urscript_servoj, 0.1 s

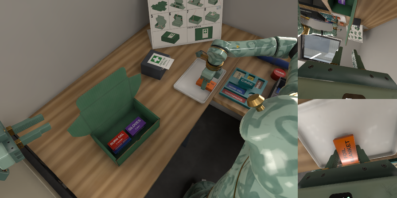R joints 113 88 -109 121 -125 99 4, 398 -422 17, 1 -1 -100, -1 -100 1, 52. L joints 101 32 -62 38 -76 119 64, 640 196 281, -11 -96 -24, 99 -11 -1, 30. Torso joints 228. Base. Camera 261 198 724, 36 -44 -82, -80 -60 -2
servoj([1.9801, 1.5335, -1.8990, 2.1099, -2.1797, 1.7258, 0.0662]) # right
rq_move(135) # right
servoj([1.7594, 0.5589, -1.0842, 0.6718, -1.3224, 2.0788, 1.1174]) # left
rq_move(185) # left
set_torso([0.228])
set_base([0.000, 0.000, 0.0000])

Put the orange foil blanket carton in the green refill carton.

servoj([1.9814, 1.5317, -1.8967, 2.1075, -2.1784, 1.7309, 0.0630]) # right
rq_move(142) # right
set_base([0.000, 0.000, -0.0001])
